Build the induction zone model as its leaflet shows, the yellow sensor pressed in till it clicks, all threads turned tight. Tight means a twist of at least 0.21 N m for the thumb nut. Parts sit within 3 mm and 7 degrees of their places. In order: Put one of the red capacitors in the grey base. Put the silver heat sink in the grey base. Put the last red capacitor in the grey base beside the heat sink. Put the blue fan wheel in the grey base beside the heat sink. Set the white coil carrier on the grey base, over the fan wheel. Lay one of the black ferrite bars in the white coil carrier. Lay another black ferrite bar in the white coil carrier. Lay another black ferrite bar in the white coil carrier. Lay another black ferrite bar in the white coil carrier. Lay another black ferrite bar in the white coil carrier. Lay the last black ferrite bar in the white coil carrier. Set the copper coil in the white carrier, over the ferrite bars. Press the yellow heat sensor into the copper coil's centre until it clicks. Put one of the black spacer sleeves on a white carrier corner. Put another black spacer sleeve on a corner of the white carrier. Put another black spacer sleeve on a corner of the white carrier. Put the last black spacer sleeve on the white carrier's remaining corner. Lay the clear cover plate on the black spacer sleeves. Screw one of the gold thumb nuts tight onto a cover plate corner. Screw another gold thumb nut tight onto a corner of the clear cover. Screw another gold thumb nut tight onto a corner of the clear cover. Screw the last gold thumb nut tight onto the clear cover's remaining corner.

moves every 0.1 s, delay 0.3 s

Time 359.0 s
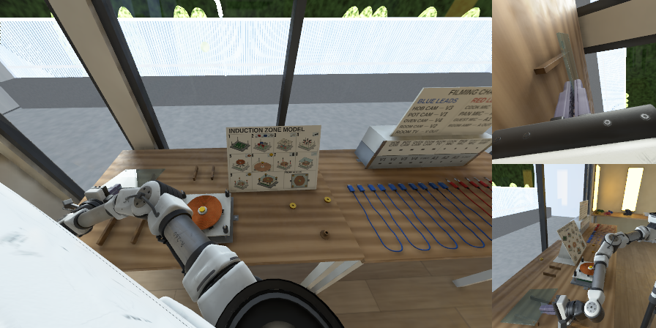C542 R360643367495531595498405531003e446589309

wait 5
R500493500
R500485499
R501474499503500500500
R502468497506500500500
R503465495511500500500
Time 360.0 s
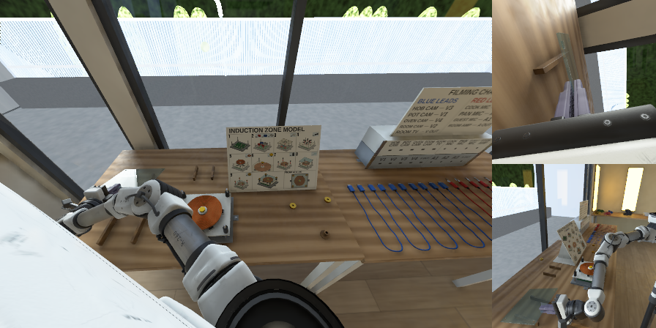C542 R360640367495531595499405531003e446587310

R504468494514500501500
R504477494513500501500
R503485495510500500500e494487494
Re494489494
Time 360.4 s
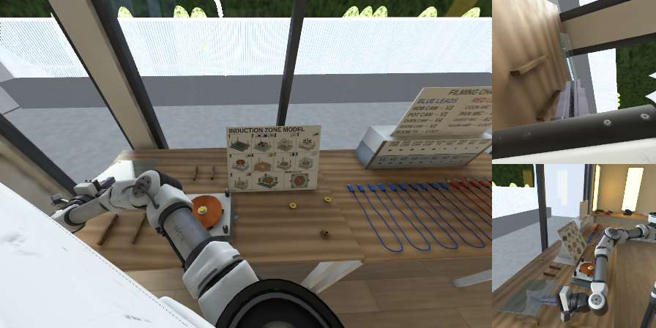C542 R361626365494518598499402518003e447580311

R500497499
hold
R500500500501500500500
hold
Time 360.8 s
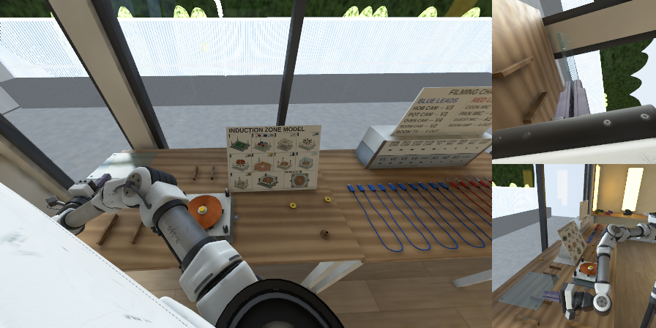C542 R362622363494510599500400510003e446576310

R500500500 B500498500
B500494500
B500489500
B500485500
